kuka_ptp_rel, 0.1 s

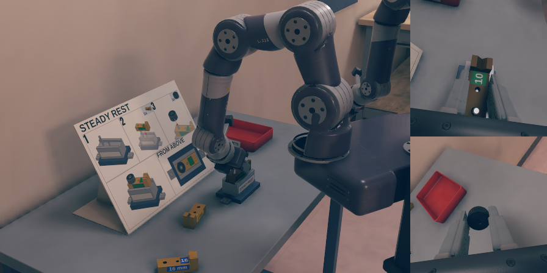R joints -2 1 69 106 0 -50 -157, 456 -173 156, 80 3 -59, -19 -93 -31, 31. L joints 30 17 75 79 82 49 12, 388 184 78, 37 -65 -66, -87 -50 0, 30. Torso joints 803. Base. Camera -743 885 756, 81 -42 -40, -46 -89 0

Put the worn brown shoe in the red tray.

R: PTP_REL {A1 0.01, A2 -0.07, A3 0.04, A4 0.09, A5 -0.01, A6 -0.08, A7 0.00}
R: GRIP(0.0)
L: PTP_REL {A1 0.02, A2 -1.09, A3 -0.27, A4 1.00, A5 -0.31, A6 0.06, A7 0.45}
L: GRIP(0.2)
